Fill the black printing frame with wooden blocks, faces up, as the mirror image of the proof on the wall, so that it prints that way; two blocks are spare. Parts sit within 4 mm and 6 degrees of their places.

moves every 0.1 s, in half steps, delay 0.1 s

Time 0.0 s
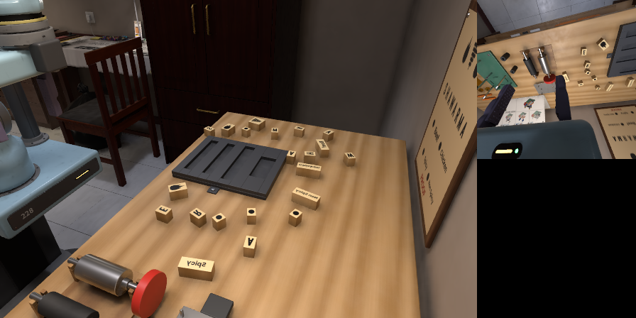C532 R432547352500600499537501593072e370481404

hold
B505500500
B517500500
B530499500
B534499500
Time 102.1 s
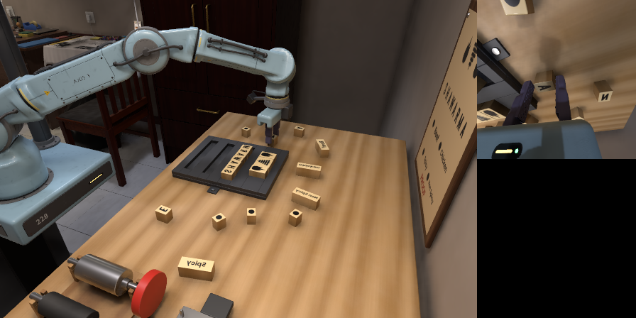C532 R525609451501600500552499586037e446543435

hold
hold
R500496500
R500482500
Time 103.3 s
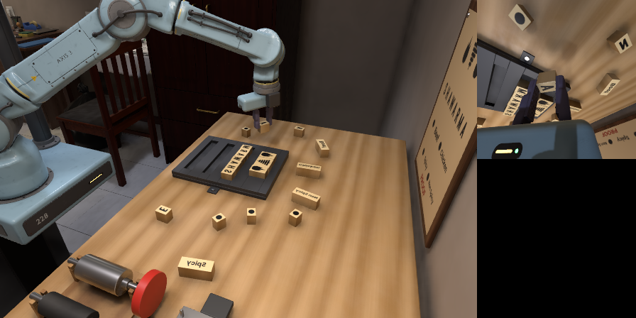C532 R518597444508600502594492533027e437525436

R464508448501600490500
R468508451499580492500
R478504466500554496500
R488502481500528498500
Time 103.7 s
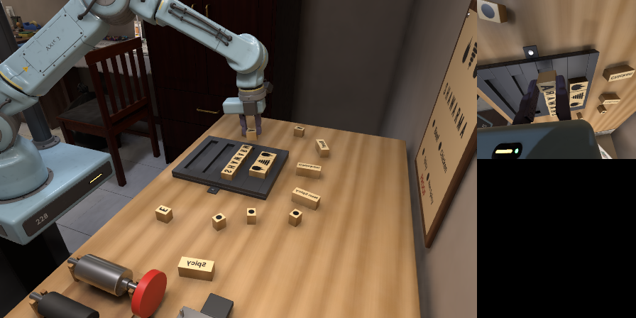C532 R511598434514599496594485470027e429517441

hold
R500500500500502500500
hold
hold
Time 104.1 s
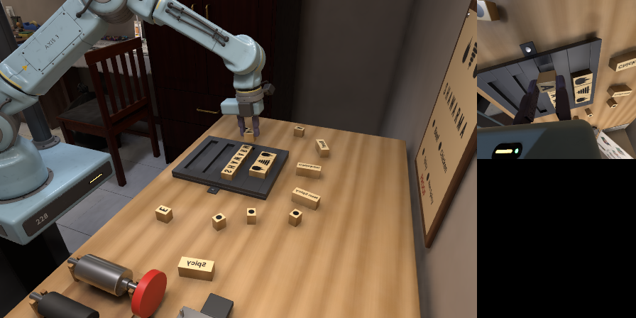C532 R510598432514599494591485462027e428516442

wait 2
R502510500498500500500
R502518500
R500520498
R496516496
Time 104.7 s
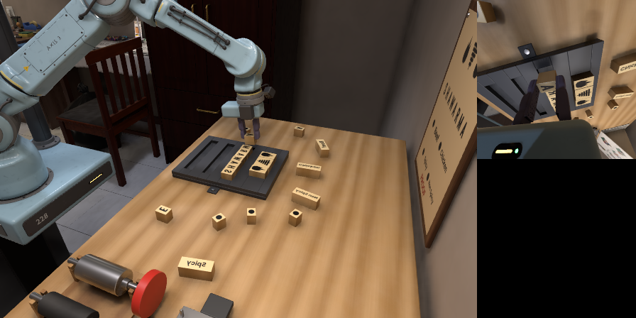C532 R510601432514599494591485462027e429517443

R494516497
R494514501
R494512503
R496512502500500502500
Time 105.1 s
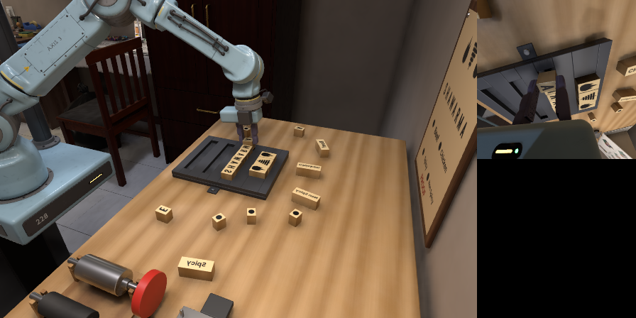C532 R509604432514599494591485462027e429517443

R500512500503500510500
R502514500506500517500
R504514500508500517500
R502510502508500513500
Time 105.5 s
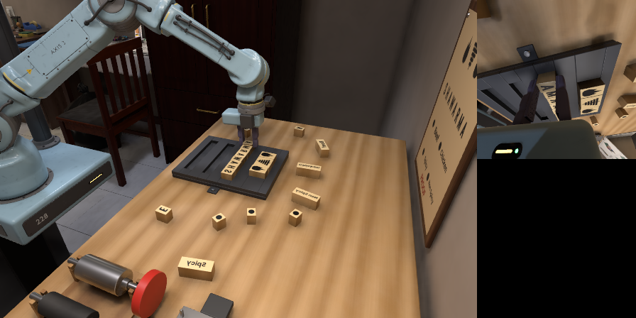C532 R509607432505600496592494462027e432520441

R500504500503500508500
hold
R500502500
hold
R500502500500500500510
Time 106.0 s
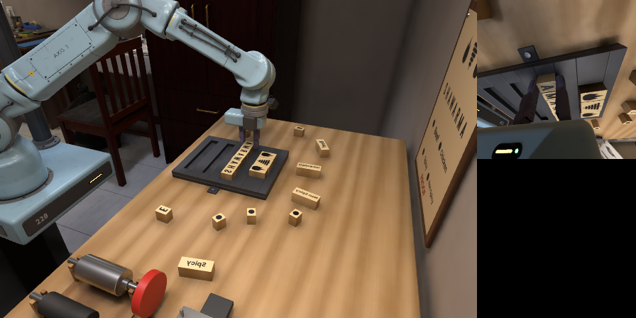C532 R509607432501600499592499462027e434523439

R500502500500500500507
hold
R500500500
hold
R504494500
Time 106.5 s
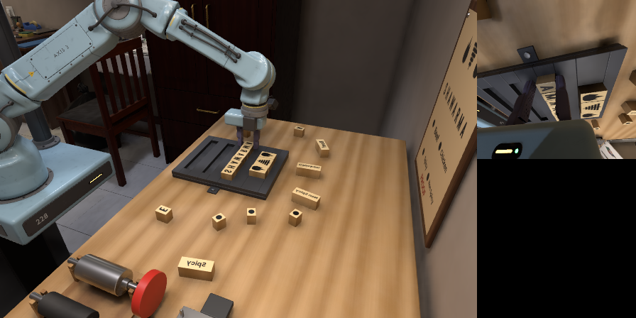C532 R509608432501600499592499462034e435523439

R506486499
R504476498
R500468496500498500500
R498470486500486500500
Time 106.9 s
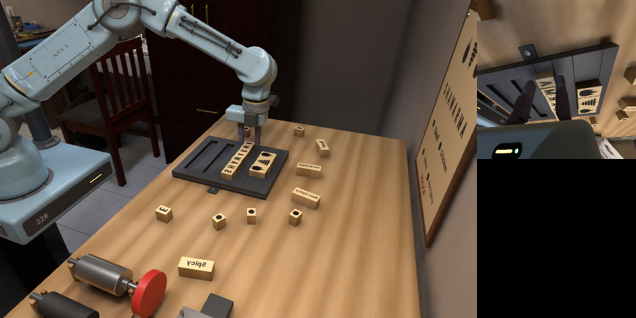C532 R510604432501600499592499462034e434523439

R499480472500472500497
R496490444500448502500
R493496420500426502500
R491500404502414500500
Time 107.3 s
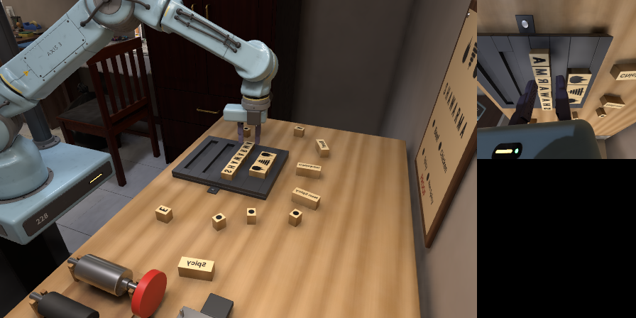C532 R510600425501600499599499483031e433519433

R493502400502406500500
R491500398500404500500
R491502398500406500500
R491502400500406500500
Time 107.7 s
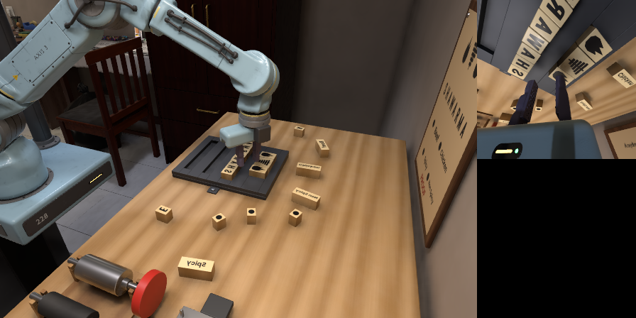C532 R508600404501600500587499549031e434516415

R491504400500408500500
R491510402498410500500
R492514408498414500500
R494514430500434502500
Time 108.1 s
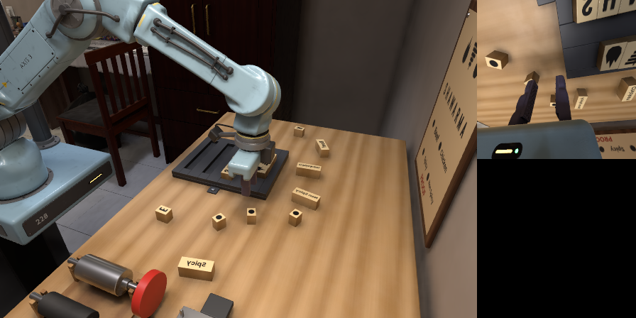C532 R506602379500600500529500596031e433516398

R497510454500458500500
R498504478500478500500
R499500492500492500500
hold
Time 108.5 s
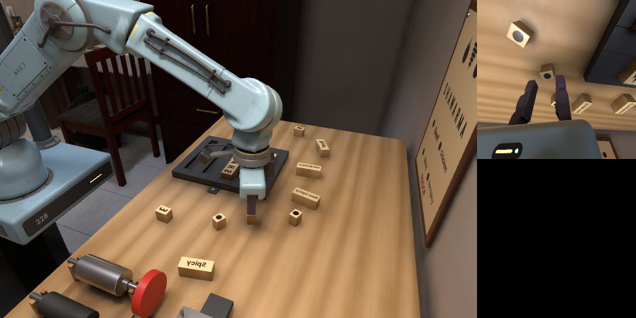C532 R505603371500600500501500600031e433519389

hold
hold
R500512500
R500522498
R502528498500498500500
